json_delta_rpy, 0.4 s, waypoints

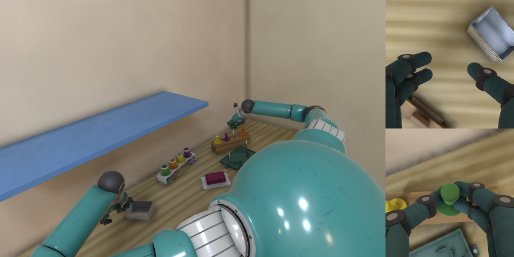R 616 -499 159, 64 -25 -73, -34 -94 1, 8, tips 0 -14 145, 12 11 146, -12 11 146. L 490 309 162, 47 2 -88, -2 -100 -3, 43, tips 0 30 145, 12 -30 147, -12 -29 147. Base. Camera -146 385 745, 72 -53 -45, -64 -76 -12

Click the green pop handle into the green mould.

{"right": {"position": {"x": -7.6, "y": 154.4, "z": 20.0}, "rotation": {"roll": 0.5, "pitch": 1.0, "yaw": 13.3}, "grip": 0.00, "thumb": {"thumb_x": 0.0, "thumb_y": 11.0, "thumb_z": -5.2}, "index": {"index_x": 0.0, "index_y": -8.4, "index_z": -3.5}, "middle": {"middle_x": 0.0, "middle_y": -8.6, "middle_z": -3.6}}, "left": {"position": {"x": -0.1, "y": 0.1, "z": 0.1}, "thumb": {"thumb_x": 0.0, "thumb_y": 0.1, "thumb_z": 0.0}, "index": {"index_x": 0.0, "index_y": 0.3, "index_z": -0.1}, "middle": {"middle_x": 0.0, "middle_y": -0.1, "middle_z": 0.0}}}
